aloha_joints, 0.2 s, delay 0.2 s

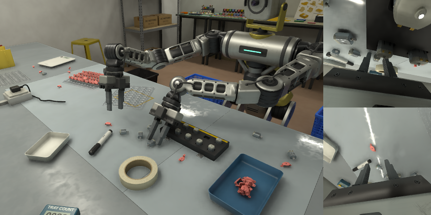R joints 72 33 -42 58 -118 95 102, 622 -298 80, 26 18 -95, -96 0 -27, 42. L joints 77 -10 -83 55 37 -74 70, 609 -98 16, 64 0 -77, 0 100 0, 34. Torso joints 241. Base. Camera 1046 352 486, -64 -60 -48, -68 73 -2
[1.337, -0.169, -1.441, 0.965, 0.644, -1.290, 1.215, 0.31, 1.261, 0.582, -0.736, 1.021, -2.056, 1.653, 1.781, 0.39, 0.241, 0.000, 0.000, 0.000]

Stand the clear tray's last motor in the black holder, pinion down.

[1.340, -0.169, -1.439, 0.967, 0.645, -1.293, 1.214, 0.00, 1.261, 0.582, -0.736, 1.021, -2.056, 1.653, 1.781, 0.39, 0.241, 0.000, 0.000, 0.000]
